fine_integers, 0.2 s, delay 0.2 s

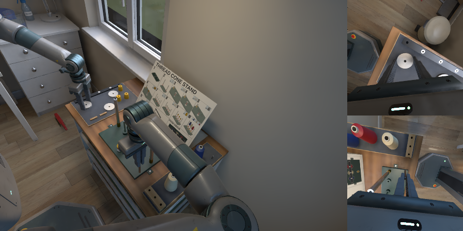R 469 -110 147, 0 0 -100, -100 -5 0, 7. L 470 427 22, 0 0 -100, 77 64 0, 56. Base. Camera 269 -418 798, 52 46 -72, 75 -64 13
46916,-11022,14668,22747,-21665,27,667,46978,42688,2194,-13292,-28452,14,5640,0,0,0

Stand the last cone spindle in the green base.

53747,-2429,13249,22788,-21704,18,0,46977,42770,2056,-13292,-28445,32,4642,-5,-5,-4
